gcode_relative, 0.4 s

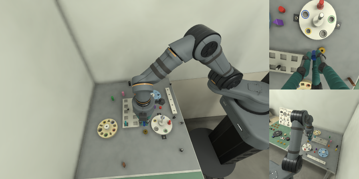R 585 10 69, 1 0 -100, -80 61 0, 15. Base. Camera 597 338 711, 3 -67 -74, -100 5 -9

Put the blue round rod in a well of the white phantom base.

G91 G1 X-76.9 Y-41.5 Z-4.5 A0.0 B0.0 C0.0 S8.8
